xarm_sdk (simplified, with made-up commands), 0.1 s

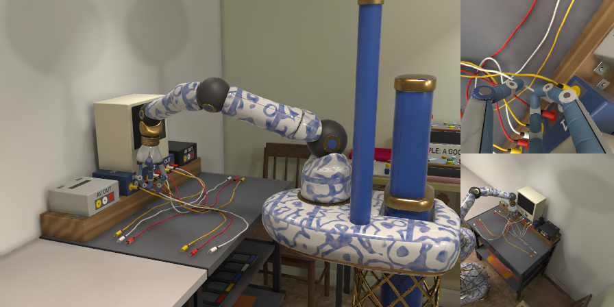R 663 -14 96, 10 0 -100, 99 -1 10, 16, tips 0 -34 147, 7 -1 144, -7 0 144. Base. Camera -211 1329 608, 38 -89 -25, -92 -39 -2
arm.set_servo_cartesian([663.1, -13.5, 96.2, 174.3, 0.0, 89.4])
arm.set_gripper_position(96)
arm.move_thumb(0.0, -34.2, 146.8)
arm.move_index(6.8, -0.9, 143.7)
arm.move_middle(-6.9, -0.5, 143.6)
base.move(0.0, 0.0, 0.0)

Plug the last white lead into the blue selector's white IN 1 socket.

arm.set_servo_cartesian([671.2, -14.1, 96.9, 174.2, 0.0, 89.3])
arm.set_gripper_position(80)
arm.move_thumb(0.0, -34.0, 146.2)
arm.move_index(-5.5, -2.1, 137.4)
arm.move_middle(4.1, -1.6, 137.6)
base.move(0.0, -0.2, 0.0)
